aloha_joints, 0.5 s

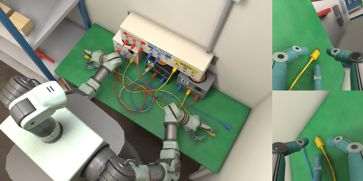R joints 22 20 -43 78 16 -120 -36, 499 -368 40, 28 -77 -57, -19 53 -82, 44, tips 0 -30 147, 26 15 146, -26 15 146. L joints 19 -4 6 70 -23 -113 -49, 438 406 44, -13 81 -57, -9 57 82, 45, tips 0 30 146, 26 -15 146, -26 -15 146. Torso joints 486. Base. Camera 60 -323 1372, 27 26 -93, 63 -77 -3
[0.333, -0.066, 0.111, 1.226, -0.408, -1.977, -0.862, 0.31, 0.000, 0.030, 0.146, 0.026, -0.015, 0.146, -0.026, -0.015, 0.146, 0.390, 0.352, -0.747, 1.359, 0.287, -2.089, -0.622, 0.31, 0.000, -0.030, 0.147, 0.026, 0.015, 0.146, -0.026, 0.015, 0.146, 0.486, 0.000, 0.000, 0.000]

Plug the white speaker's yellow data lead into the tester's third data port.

[0.332, -0.067, 0.111, 1.229, -0.408, -1.977, -0.862, 0.31, 0.000, 0.030, 0.146, 0.026, -0.015, 0.146, -0.026, -0.015, 0.147, 0.439, 0.215, -0.649, 1.175, 0.260, -2.182, -0.504, 0.31, 0.000, -0.029, 0.146, 0.027, 0.015, 0.147, -0.026, 0.015, 0.146, 0.486, 0.000, 0.000, 0.000]
